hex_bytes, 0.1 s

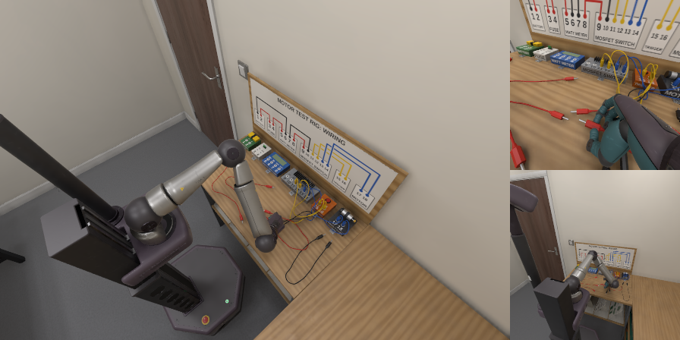R -12 1020 461, -33 87 37, 75 0 67, 2, tips 17 34 106, 19 58 108, 7 44 65, -10 41 58, -21 41 52. Base. Camera 1862, -6 80 60, 100 7 0

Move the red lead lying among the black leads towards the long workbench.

800800800800800800FFF800800800800800800800800800800800800800800800800800800
